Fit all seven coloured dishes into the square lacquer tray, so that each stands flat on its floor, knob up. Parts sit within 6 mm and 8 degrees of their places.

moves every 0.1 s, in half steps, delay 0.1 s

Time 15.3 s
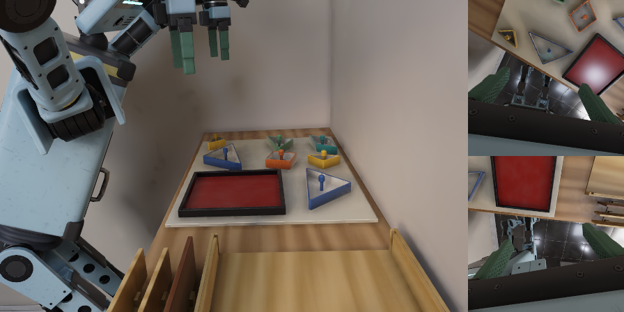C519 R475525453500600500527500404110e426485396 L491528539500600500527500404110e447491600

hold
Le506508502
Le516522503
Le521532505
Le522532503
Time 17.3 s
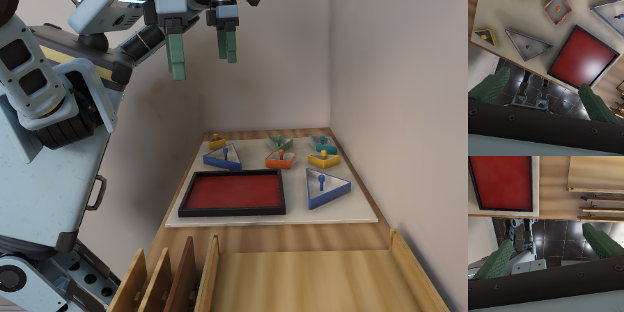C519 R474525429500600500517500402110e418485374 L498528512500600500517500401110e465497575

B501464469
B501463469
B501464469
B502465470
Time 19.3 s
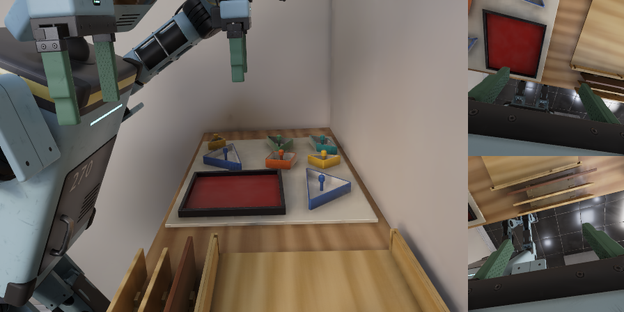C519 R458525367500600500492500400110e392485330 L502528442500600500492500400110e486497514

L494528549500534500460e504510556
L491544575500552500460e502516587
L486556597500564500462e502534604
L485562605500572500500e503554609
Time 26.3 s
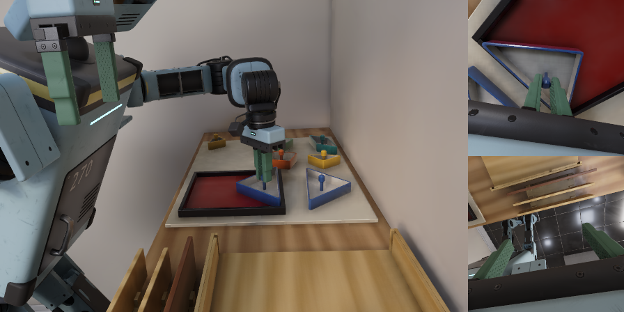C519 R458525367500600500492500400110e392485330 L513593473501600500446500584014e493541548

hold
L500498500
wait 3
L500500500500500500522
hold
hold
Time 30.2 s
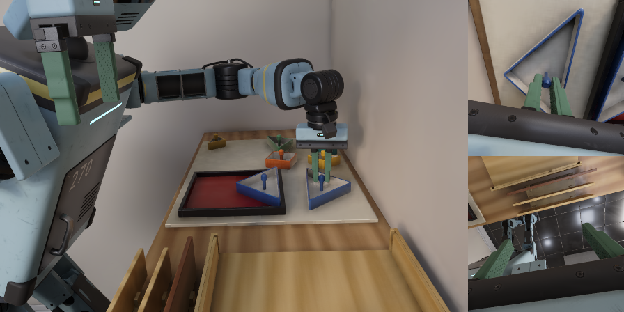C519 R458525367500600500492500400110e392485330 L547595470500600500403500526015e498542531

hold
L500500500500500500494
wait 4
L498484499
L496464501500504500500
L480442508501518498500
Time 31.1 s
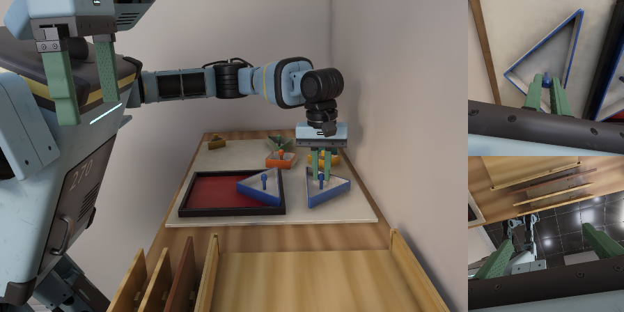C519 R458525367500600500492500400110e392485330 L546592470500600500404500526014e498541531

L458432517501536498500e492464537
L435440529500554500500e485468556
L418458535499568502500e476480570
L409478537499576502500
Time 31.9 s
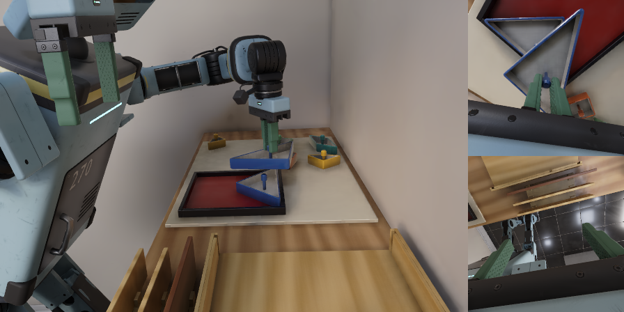C519 R458525367500600500492500400110e392485330 L516578484500600499463501593014e490535554

L412500535499574502500e468502550
L429506529499562502500e471504541
L451510521500544500500
L473514512502524501500
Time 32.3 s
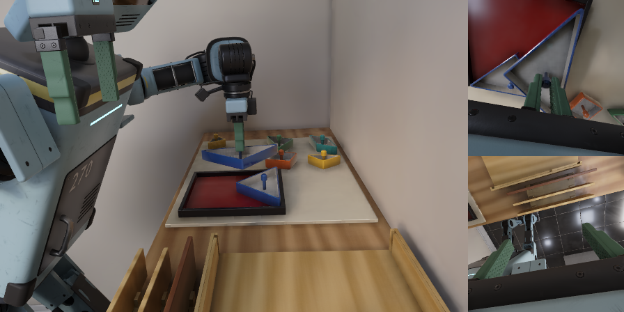C519 R457524367500600500492500400110e391485330 L499579492500600499515501599014e482536567

L488514504
L498506499500502500500
hold
hold
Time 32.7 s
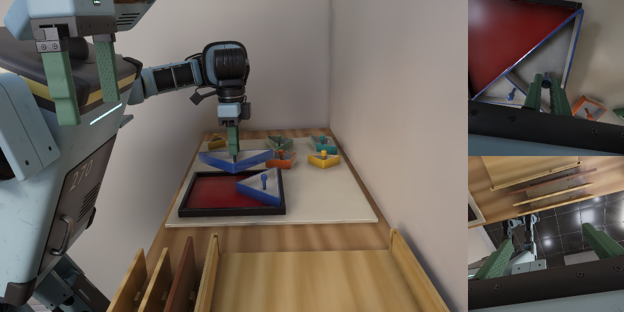C519 R458525367500600500492500400110e392485330 L497581492499600500519500598014e481538567

L500512500
L503526499502500501500
L503540499
L501544498
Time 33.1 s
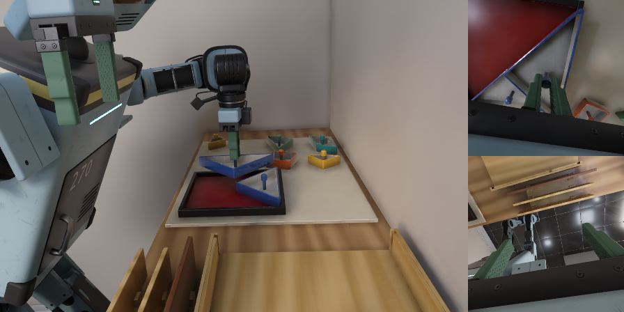C519 R458525367500600500492500400110e392485330 L497585492499600501519500598014e482539567

L500536500
L500524500
L500512500
hold
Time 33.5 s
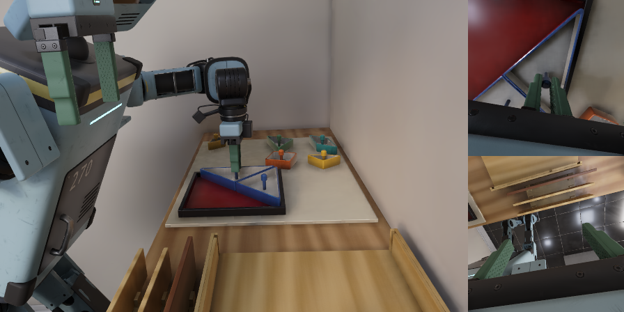C519 R458525367500600500492500400110e392485330 L497593492499600500519500598014e482543567

hold
L500502500501500498522
hold
hold
hold
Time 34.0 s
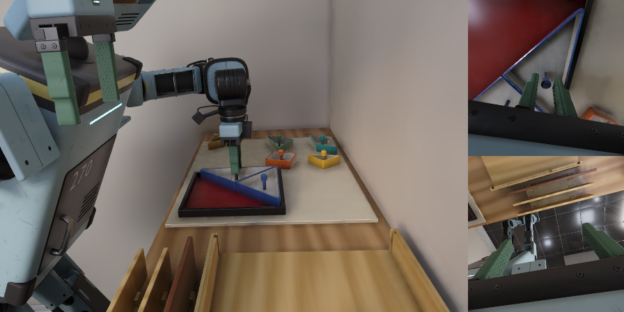C519 R458525367500600500492500400110e392485330 L497593492500600501519500598031e481544567

hold
hold
L501482503
L504466506500496500500
L522462522500480500500
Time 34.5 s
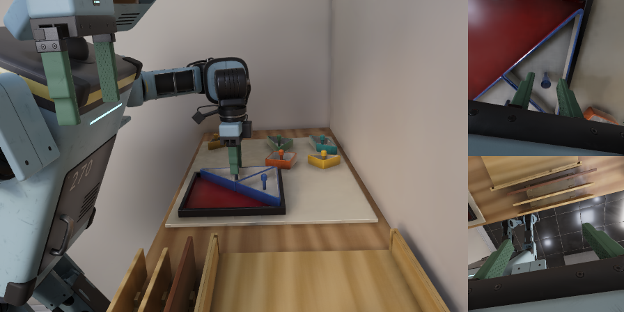C519 R458525367500600500492500400110e392485330 L497592492500600501519499598036e481543567

L543468542499462502500
L568480566498442499500e473486531
L584494582498428499500e470492532
L589500587500422500500e477498524
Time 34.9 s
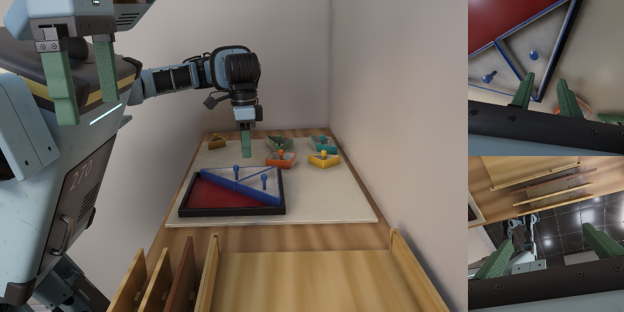C519 R458525367500600500492500400110e392485330 L507585501500600500491500600036e478540572

L589502587500424500500
L573508571501438498500
L552514552501454498500
L528518529501474498500
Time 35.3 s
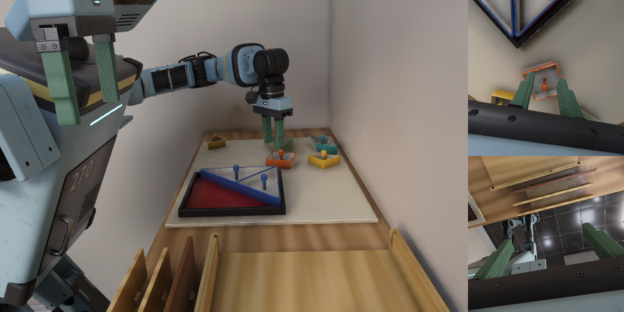C519 R458525367500600500492500400110e392485330 L526585518500600499440500580036e474540576

L511516510500490500500
L504510501
hold
hold
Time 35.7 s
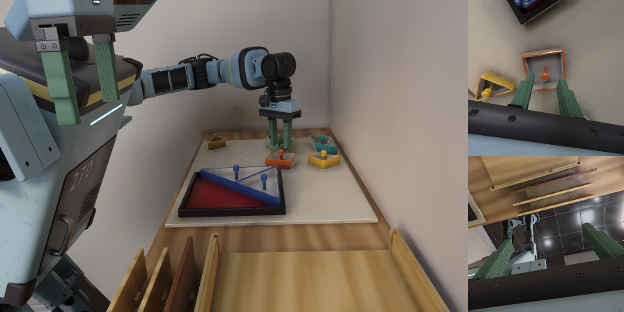C519 R458525367500600500492500400110e392485330 L530589522500600499431500572036e474541576

hold
L501514498501500498500
L501530496503500499500
L501530498
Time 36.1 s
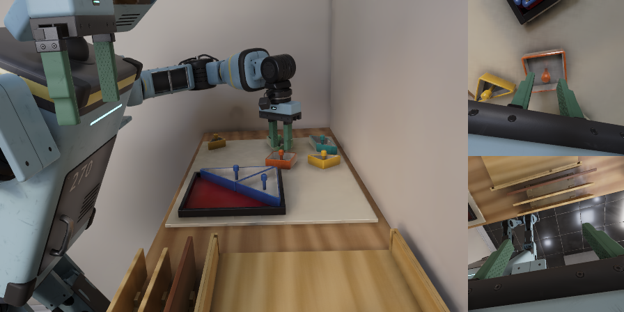C519 R458525367500600500492500400110e392485330 L530592522500600500431500572036e474543576

L500520500
L500510500
L500504500
hold
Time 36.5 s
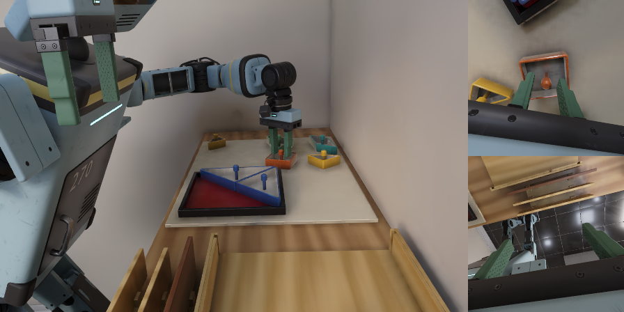C519 R458525367500600500492500400110e392485330 L530595522500600500431500572036e474544576

hold
L500500500500500500472
hold
hold
hold
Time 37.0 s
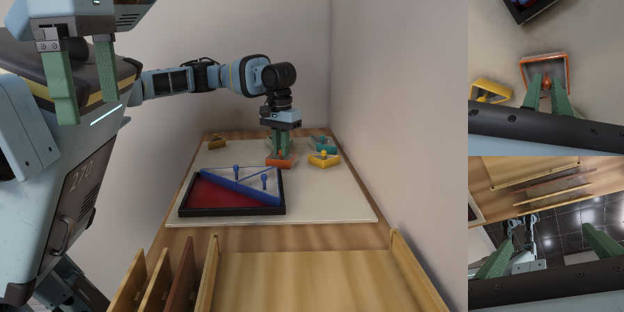C519 R458525367500600500492500400110e392485330 L530595522500600501431500572015e474544576

hold
hold
L498484499500500500494
L496464494500496500500
L488444475498486499500e506474494
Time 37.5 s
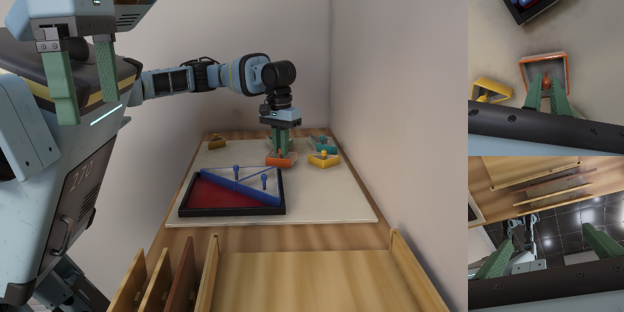C519 R458525367500600500492500400110e392485330 L530592522500600500431500572014e474543576

L474436451500474500500e513470487
L457444422500460500500e523476476
L446458399500448500500e534478461
L440478391500442500500e540482452
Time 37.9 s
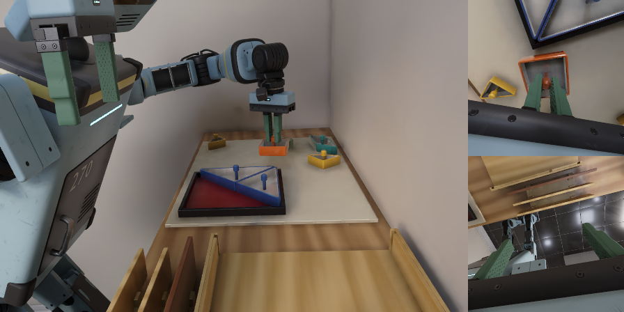C519 R458525367500600500492500400110e392485330 L522580509501600500415501553014e477538573

L439494388499440502500e542486445
L439500388499440502500
L439500386500438500500
L441500389498440499500
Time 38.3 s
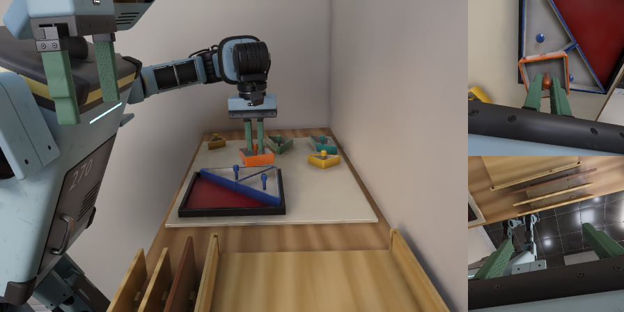C519 R458525367500600500492500400110e392485330 L506579481501600502400501505014e489534555

L443500396497444501500e537484416
L452504418499454502500
L467510442500468500500
L483512469498482499500
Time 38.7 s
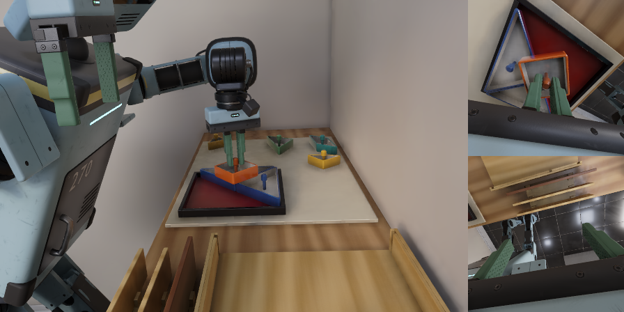C519 R458525367500600500492500400110e392485330 L496579464500600502404501473014e494532542

L495514490
hold
L500502500
hold
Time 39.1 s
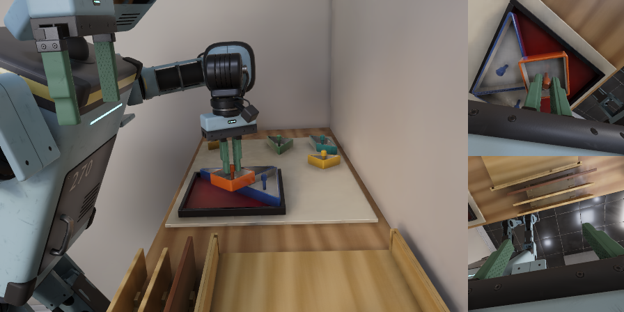C519 R458525367500600500492500400110e392485330 L495582461500600501405501468014e496533538

hold
L500514500502498501500
L498528499
L498540499
L500544500
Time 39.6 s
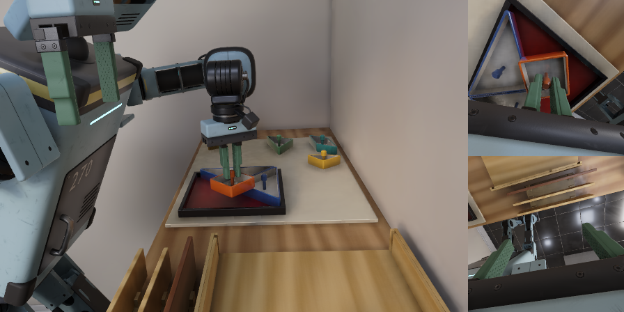C519 R458525367500600500492500400110e392485330 L495586461500600502406501467014e496534538

L500538500
L500524500
L500512500
hold
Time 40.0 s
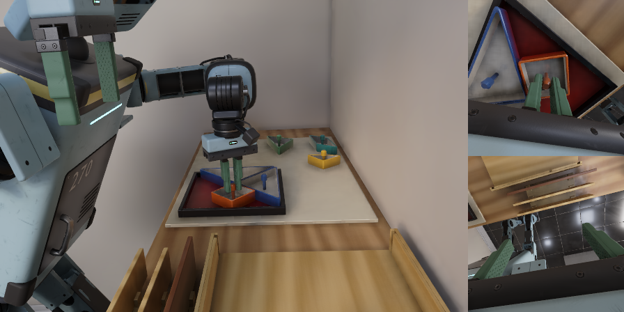C519 R458525367500600500492500400110e392485330 L495593461500600502406501467014e496539538

hold
L500502500500500500522
hold
hold
hold
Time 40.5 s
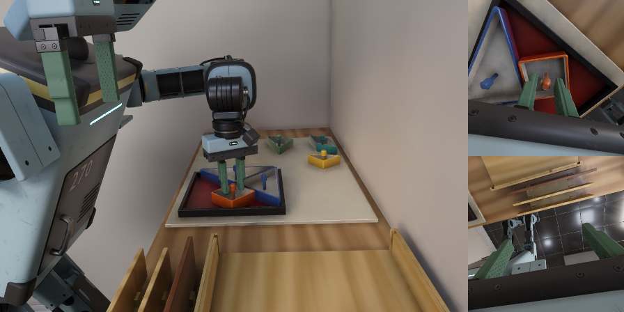C519 R458525367500600500492500400110e392485330 L495593461500600502406500467034e496540538

hold
hold
L499484502
L499468508
L496462530
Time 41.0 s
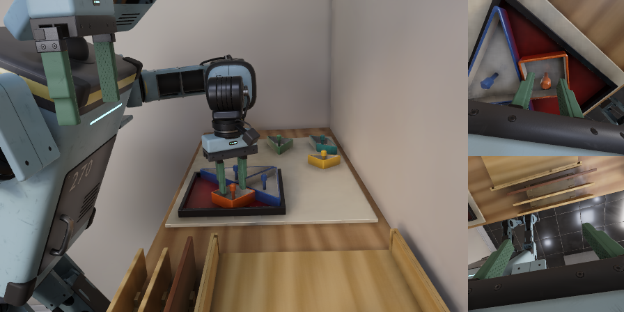C519 R458525367500600500492500400110e392485330 L495591461500600502406501467036e496538539

L493466559e479478556
L488480591500498500500e463486591
L484494615500496500500e445500610
L485500626500496500500e428504619
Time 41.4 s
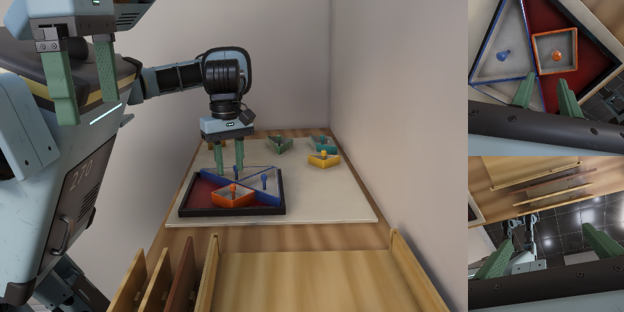C519 R458525367500600500492500400110e392485330 L493585477500600501406501466036e488535557

L484500628500496500500
L483500630502496501500
L483502630502496501500
L484500628502496501500
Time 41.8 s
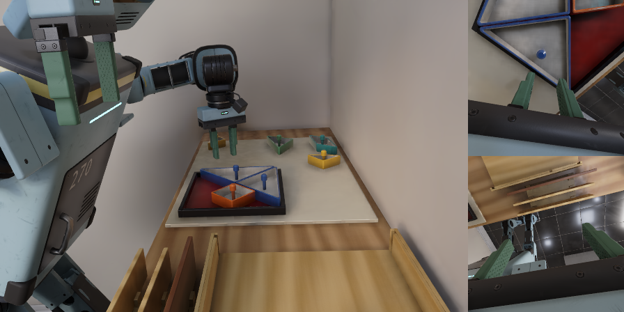C519 R458525367500600500492500400110e392485330 L490585502500600501407501464036e473537577

L484500628502496501500
L484500628500496500500
L483500630500496500500
L483500630502496501500
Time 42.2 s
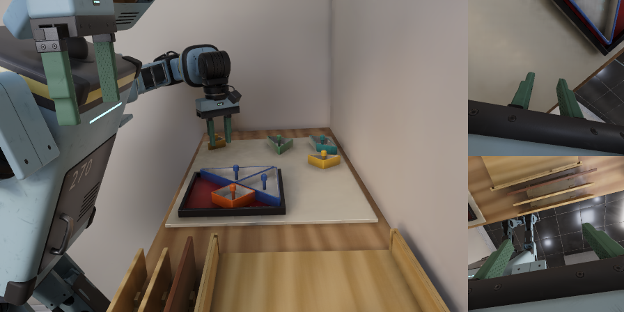C519 R458525367500600500492500400110e392485330 L487585530500600500408500461036e445539594

L484500628502496501500e387506521
L485500626502496501500e401512513
L485500619500496500500
L489506595500496500500
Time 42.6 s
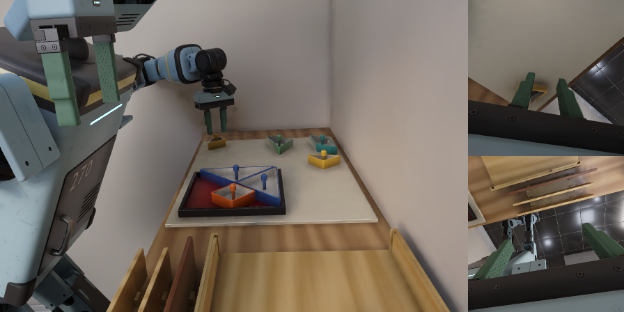C519 R458525367500600500492500400110e392485330 L484585559500600501409500458036e419541600

L491514569
L496516537
L500514513
L502508501
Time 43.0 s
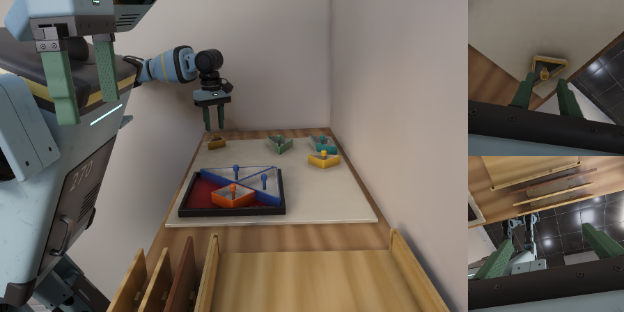C519 R458525367500600500492500400110e392485330 L482587575500600500410500457036e409541600

hold
L500502500
hold
L500502500
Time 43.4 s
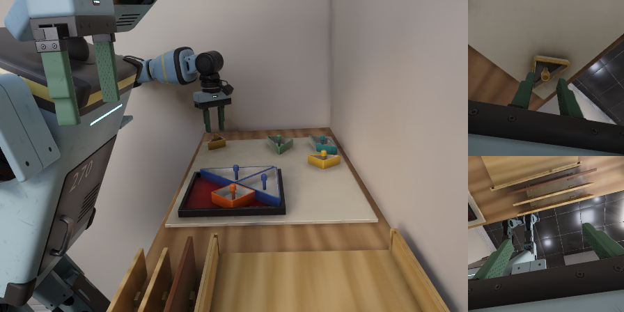C519 R458525367500600500492500400110e392485330 L483589575500600501410500457036e409541600

L503514499
L503526499
L502528501
L500520500
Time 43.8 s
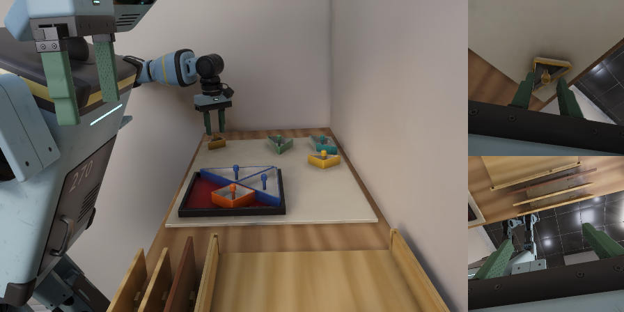C519 R458525367500600500492500400110e392485330 L483592575500600501410500457036e409541600

L500510500
hold
hold
L500500500500500500472
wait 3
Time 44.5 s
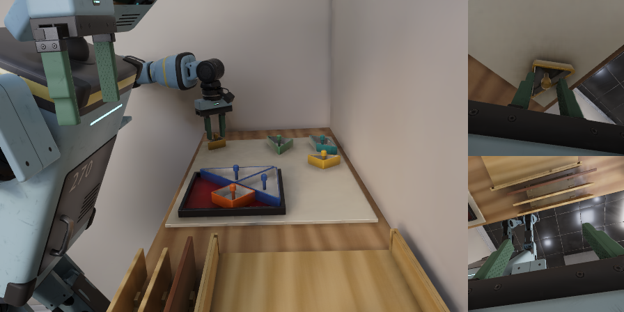C519 R458525367500600500492500400110e392485330 L483595575500600501410500457036e409541600

hold
hold
hold
hold
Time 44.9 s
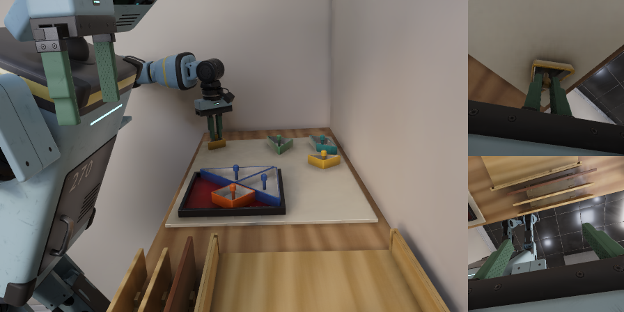C519 R458525367500600500492500400110e392485330 L483595575500600501410500457014e409541600

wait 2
L500484500
L500464494
L502446469501498498500
L504436440500496500500
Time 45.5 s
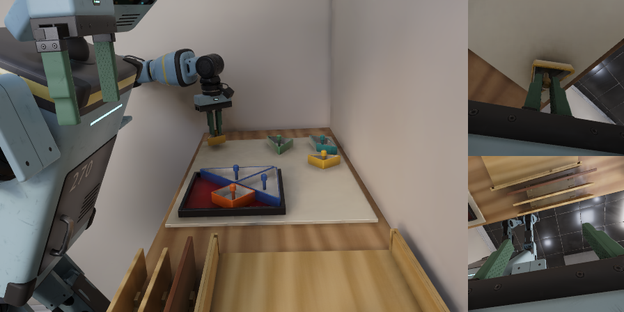C519 R458525367500600500492500400110e392485330 L483589574500600501410500456014e409541600

L506444409500496500500
L508462384500494500500
L509480374500494500500
L509494370499494502500
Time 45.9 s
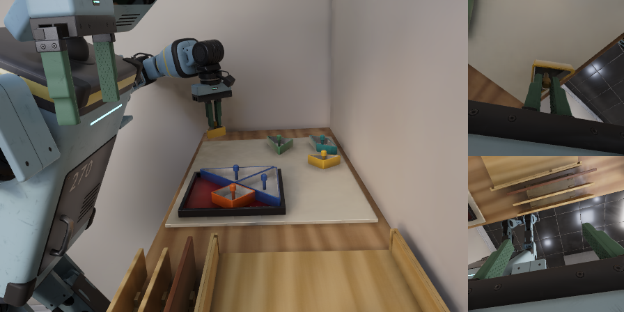C519 R458525367500600500492500400110e392485330 L484579552501600501412502453014e421540600

Re501500498 L509500370497494501500e619486473
L509502370498494499500
L509500370498492499500
L507502369497492501500
